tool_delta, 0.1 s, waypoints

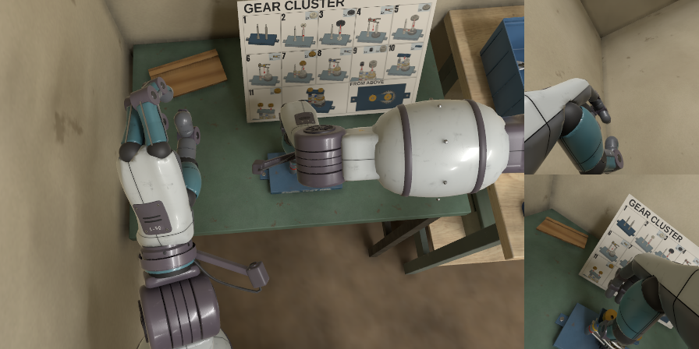R 59 855 362, 0 100 -1, -6 1 100, 43, tips 22 24 154, 34 87 155, 9 87 154. L -110 462 253, 2 15 99, 28 95 -15, 14, tips 24 -34 133, 26 -83 135, 9 -54 93. Camera 1849, -1 95 33, 100 1 0

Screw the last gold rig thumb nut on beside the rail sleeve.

R507530499499500501489t502510499i500500500m500500500 L498500501499500500501t500500500i500501500m500500500
